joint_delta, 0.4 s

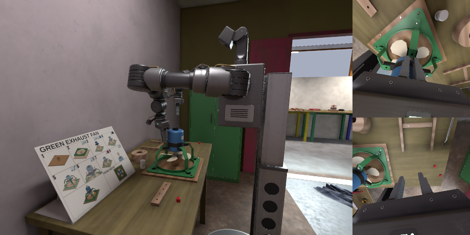R joints 122 39 -122 112 -71 19 -37, 495 -301 301, 0 0 -100, 27 -96 0, 36. L joints 95 14 -104 105 -70 7 50, 451 60 183, -11 -11 -99, 75 -66 -1, 10. Torso joints 789. Base. Camera 51 950 459, 34 -93 -14, -94 -34 0

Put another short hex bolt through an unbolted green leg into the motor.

L494500498497502494502498 B500500500
